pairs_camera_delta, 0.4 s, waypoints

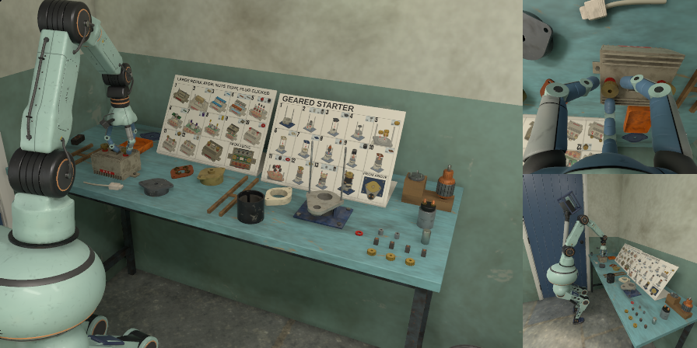R -456 -88 1720, -1 90 44, -62 -35 71, 36, tips 0 -26 146, 23 13 146, -23 13 147. Base. Camera 783, 1 -90 -44

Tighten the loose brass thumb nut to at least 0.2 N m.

position x=+0 y=+0 z=+0 rotation rx=+0.8 ry=-48.2 rz=-23.5 thumb thumb_x=+0 thumb_y=+0 thumb_z=+0 index index_x=+0 index_y=+1 index_z=+0 middle middle_x=+0 middle_y=+0 middle_z=+0 | base forward=+0 left=+0 turn_left=+0.0
